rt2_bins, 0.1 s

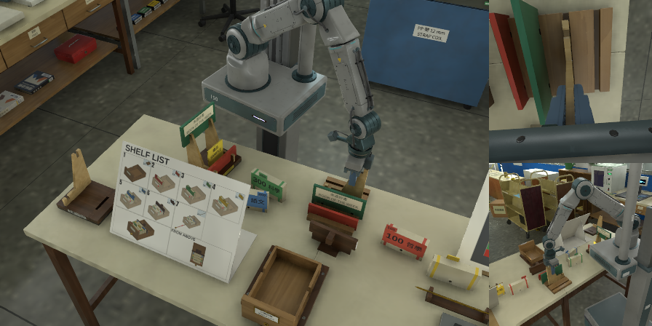R 174 500 871, 0 0 -100, -98 -19 0, 9. Base. Camera 1182 871 1930, -57 -45 -69, -61 79 -2

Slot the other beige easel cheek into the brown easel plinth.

0 129 126 142 128 128 128 255 128 128 128
